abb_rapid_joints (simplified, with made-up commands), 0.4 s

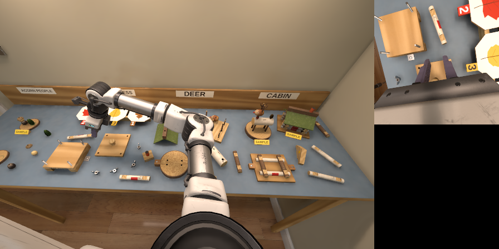R joints -9 77 -78 88 -99 77 -12, 564 539 75, -12 41 -90, 96 28 0, 31. Torso joints 668. Base. Camera 247 23 600, 66 20 -73, 29 -96 0
MoveAbsJ [-9.3,76.7,-77.5,87.5,-98.6,76.6,-12.5], v10, fine, tool0;
g_MoveTo 31.4;
Set_torso [668.0];
Set_base [0.0,0.0,0.0];

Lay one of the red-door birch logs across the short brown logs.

MoveAbsJ [-25.9,79.3,-75.9,63.9,-94.2,74.6,-27.9], v300, fine, tool0;
Set_base [-0.1,-0.2,0.0];
